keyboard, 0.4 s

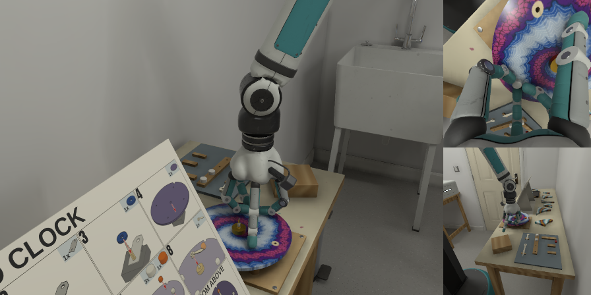R 70 486 708, 0 100 0, -91 0 41, 18, tips 0 -17 133, 106 -34 135, 10 14 132, -10 13 133, -109 -35 133. Base. Camera 524, 0 43 90, 100 -1 0

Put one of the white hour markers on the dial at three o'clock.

> a1 r5 z4
